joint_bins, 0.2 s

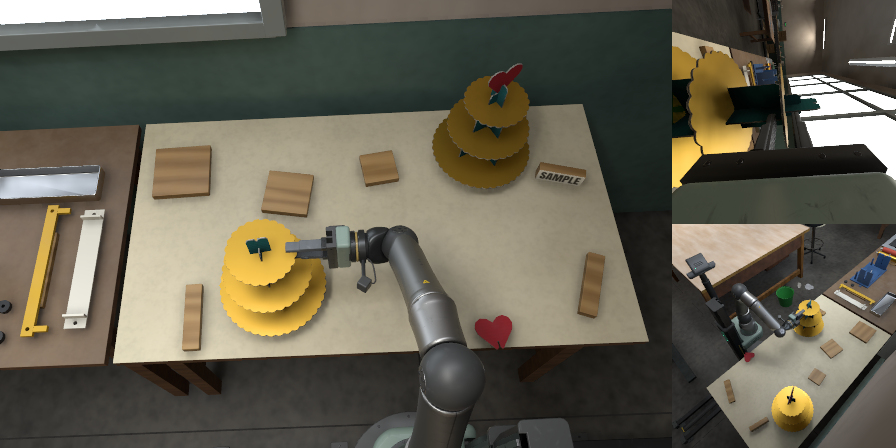R joints 103 13 18 115 -91 -84 -37, 285 -426 237, 100 0 0, 0 -1 100, 22. Torso joints 332. Base. Camera 181 51 1314, 1 -44 -90, -100 4 -3

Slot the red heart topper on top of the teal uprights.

130 127 126 128 126 125 129 51 128 128 128 128
